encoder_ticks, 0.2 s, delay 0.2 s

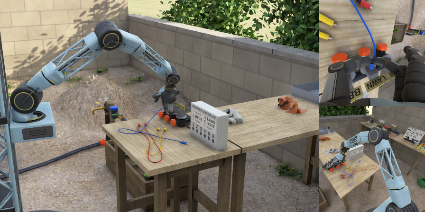R joints 13 50 25 84 12 45 -98, 843 172 89, 5 46 -89, -7 89 46, 2, tips 0 -14 157, 30 95 176, 0 11 160, -30 106 172. Torso joints 458. Camera 84 -1986 883, 30 90 -32, 95 -32 0
2191,2615,2334,3005,2181,2557,937,2,0,-14,157,30,95,176,0,11,160,-30,106,172,458

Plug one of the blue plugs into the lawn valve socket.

2183,2626,2331,2983,2177,2564,942,0,0,-9,155,30,95,176,0,2,155,-30,109,170,458
